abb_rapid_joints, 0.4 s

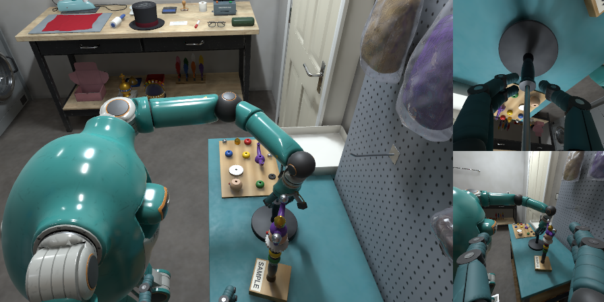R joints 15 45 61 127 -43 89 -120, 266 -306 410, 32 95 -7, 94 -31 13, 126, tips 0 -75 146, 12 74 147, -12 74 147. L joints 100 34 -79 73 -90 102 -97, 518 107 130, -13 28 -95, -91 -41 1, 32, tips 0 26 145, 12 -23 146, -12 -24 147. Torso joints 457. Base. Camera 323 -564 934, 4 76 -65, 100 -6 -1
T_ROB_R: MoveAbsJ [15.3,45.4,61.4,126.8,-42.8,89.3,-120.1], vmax, fine, tool0;
T_ROB_R: g_MoveTo 126.1;
T_ROB_R: Set_thumb [0.0,-74.9,145.6];
T_ROB_R: Set_index [11.5,73.6,146.7];
T_ROB_R: Set_middle [-11.5,73.6,146.7];
T_ROB_L: MoveAbsJ [100.0,34.2,-79.0,72.9,-90.0,101.6,-96.6], vmax, fine, tool0;
T_ROB_L: g_MoveTo 32.0;
T_ROB_L: Set_thumb [0.0,25.6,145.4];
T_ROB_L: Set_index [11.5,-23.4,146.5];
T_ROB_L: Set_middle [-11.5,-23.5,146.6];
Set_torso [456.6];
Set_base [0.0,0.0,0.0];

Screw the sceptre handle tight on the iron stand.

T_ROB_L: MoveAbsJ [97.2,34.9,-74.6,63.0,-80.9,101.6,-57.1], vmax, fine, tool0;
T_ROB_L: g_MoveTo 31.2;
T_ROB_L: Set_thumb [0.0,24.7,145.4];
T_ROB_L: Set_index [11.5,-24.3,146.4];
T_ROB_L: Set_middle [-11.5,-23.4,146.6];
Set_base [-0.1,0.0,0.0];
